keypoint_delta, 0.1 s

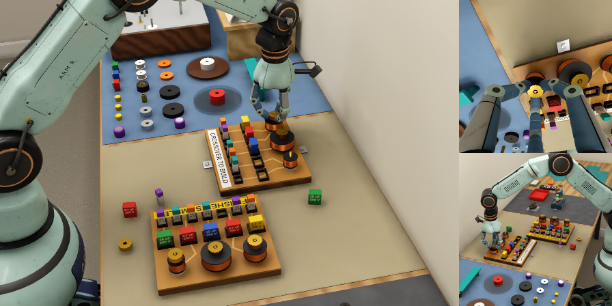R 70 744 1061, 0 100 0, -58 0 -82, 18, tips 0 -17 145, 14 8 146, -15 9 146. Base. Camera 809, -3 63 78, 100 5 0

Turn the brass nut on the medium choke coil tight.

R498498500500500494500500505t500524486i467488478m530480476 B500500500
